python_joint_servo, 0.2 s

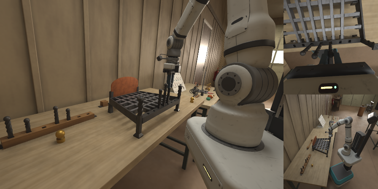R joints 68 10 128 0 42 -33, 199 -354 197, 0 0 -100, -57 -82 1, 18. Torso joints 511. Base. Camera 339 382 329, 2 -97 -26, -100 -4 7
arm.servo_j([1.193, 0.167, 2.241, -0.008, 0.732, -0.576])
arm.gripper.move(0.018)
torso.move(0.511)
base.move(0.000, 0.000, 0.000)

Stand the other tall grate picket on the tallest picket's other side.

arm.servo_j([1.195, 0.175, 2.248, -0.001, 0.713, -0.583])
arm.gripper.move(0.000)
